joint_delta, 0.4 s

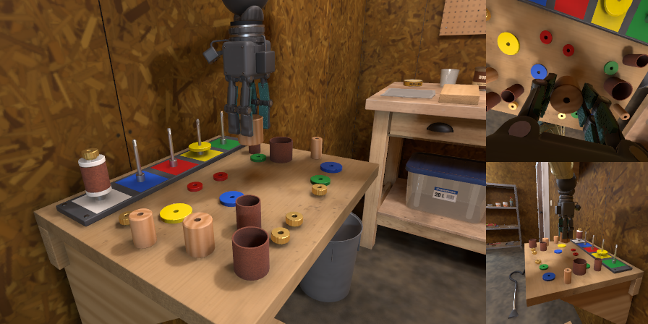R joints 143 41 22 102 -54 -62 53, 735 -375 1009, 0 0 -100, -42 -91 0, 48. Torso joints 603. Base. Camera 631 208 1165, 19 -91 -37, -98 -19 -4

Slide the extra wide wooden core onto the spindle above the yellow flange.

R453496525357528440403490 B500500500
